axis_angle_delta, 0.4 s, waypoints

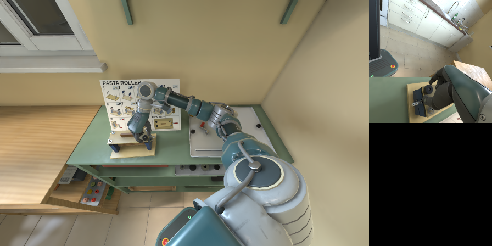R 484 -110 125, 0 -2 -100, -30 95 -1, 19, tips 15 23 124, 15 71 126, 6 43 73, -10 40 66, -22 39 59. Base. Head -39 50. Camera 113 -52 619, 50 -40 -77, -63 -78 0

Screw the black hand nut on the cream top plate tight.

position: -0.1 0.1 -0.1; rotation: -0.68 0.69 0.27 0.5; gripper: 1.5; thumb: 0.0 0.4 0.0; index: 0.0 -0.4 0.0; middle: 0.0 0.0 0.0; ring: 0.0 0.0 0.0; little: 0.0 0.0 0.0
base: 0.0 0.0 0.0
